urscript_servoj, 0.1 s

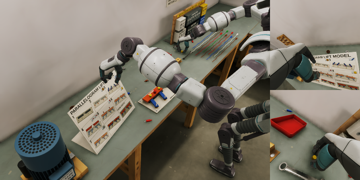R joints 108 57 -105 109 -141 55 -105, 742 -256 23, 0 0 -100, 100 -3 0, 30, tips 21 33 153, 34 83 154, 9 83 155. L joints 90 88 -48 94 64 -77 45, 662 738 344, 0 0 -100, -78 -63 0, 22, tips 21 -29 153, 22 -87 155, 9 -54 93. Torso joints 422. Base. Camera -5 1363 1085, 47 -58 -67, -78 -63 0
servoj([1.8930, 0.9898, -1.8248, 1.8976, -2.4624, 0.9524, -1.8278]) # right
rq_move(192) # right
set_thumb([0.021, 0.033, 0.153]) # right
set_index([0.034, 0.083, 0.154]) # right
set_middle([0.009, 0.083, 0.155]) # right
servoj([1.5690, 1.5313, -0.8342, 1.6381, 1.1177, -1.3379, 0.7800]) # left
rq_move(208) # left
set_thumb([0.021, -0.029, 0.153]) # left
set_index([0.022, -0.087, 0.155]) # left
set_middle([0.009, -0.054, 0.093]) # left
set_torso([0.422])
set_base([0.000, 0.000, 0.0000])

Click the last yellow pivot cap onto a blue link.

servoj([1.8847, 0.9874, -1.8251, 1.8927, -2.4722, 0.9473, -1.8221]) # right
set_middle([0.009, 0.083, 0.154]) # right
set_thumb([0.021, -0.028, 0.153]) # left
